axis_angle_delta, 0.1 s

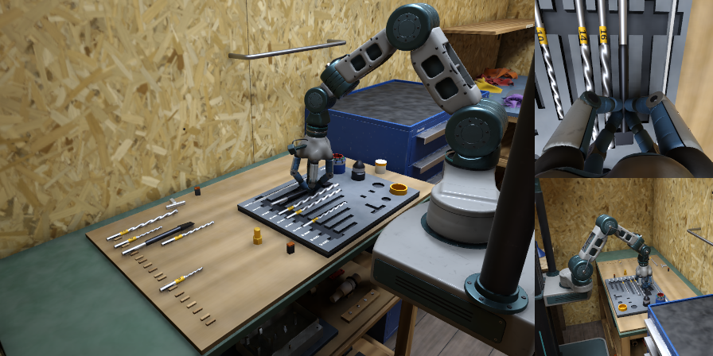R 512 -50 54, 6 7 -100, 70 -71 -1, 12, tips 0 -15 155, 15 0 155, 0 15 155, -15 0 155. Base. Camera -178 757 567, 67 -62 -42, -69 -73 -3

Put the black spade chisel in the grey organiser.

position: 0.1 0.0 -0.2; rotation: 0.03 1.00 0.01 3.1; gripper: 0.0; thumb: 0.0 1.5 -0.9; index: -2.6 0.0 -1.8; middle: 0.0 -2.5 -1.6; ring: 2.7 0.0 -1.8
base: 0.0 0.0 0.0
